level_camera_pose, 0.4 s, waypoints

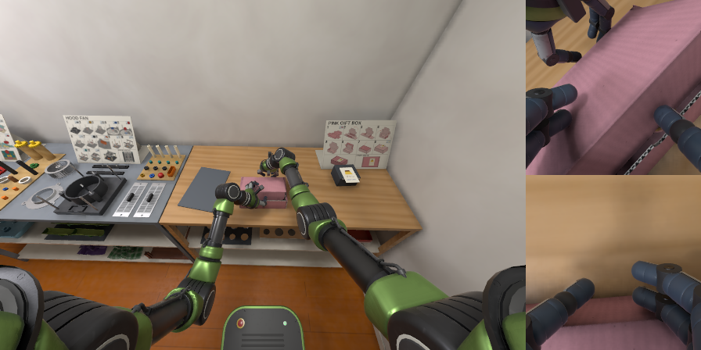R 30 749 674, 1 93 36, 100 0 -1, 30, tips 0 -24 145, 12 23 147, -12 22 147. L -15 703 519, 34 57 75, 62 46 -63, 64, tips 0 42 145, 12 -37 147, -12 -41 147. Base. Head 0 48. Camera 822, 0 74 67, 100 0 0
R508687419501593536600500499030t500500500i500500500m500500500 L496676380534557575562546437064t500500500i500500500m500500500 B500500500 E500500

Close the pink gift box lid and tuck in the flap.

R509676420501593537600500498030t500501500i500499500m500501500 L498677377536563568567534434068t500503500i500497500m500497500 E501500
